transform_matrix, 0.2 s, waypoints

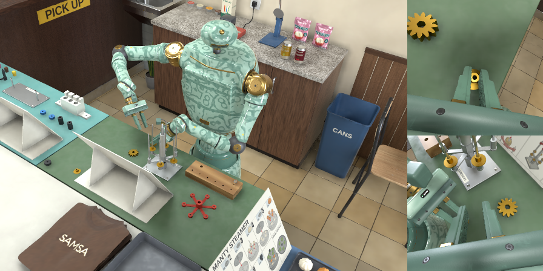R 433 -186 127, 25 65 -72, 94 -35 1, 24. L 389 -155 19, 24 -66 -72, -94 -34 0, 13. Base. Camera 1607 845 1356, -67 -39 -63, -54 84 6
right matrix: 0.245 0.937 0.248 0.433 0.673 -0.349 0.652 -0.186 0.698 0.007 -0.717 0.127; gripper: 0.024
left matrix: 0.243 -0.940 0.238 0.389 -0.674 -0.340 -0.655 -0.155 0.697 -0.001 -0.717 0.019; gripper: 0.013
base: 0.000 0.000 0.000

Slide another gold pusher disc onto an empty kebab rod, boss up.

right matrix: 0.245 0.937 0.248 0.433 0.673 -0.349 0.652 -0.186 0.697 0.007 -0.717 0.127
left matrix: 0.243 -0.940 0.239 0.376 -0.674 -0.341 -0.655 -0.155 0.698 -0.002 -0.717 0.041; gripper: 0.000
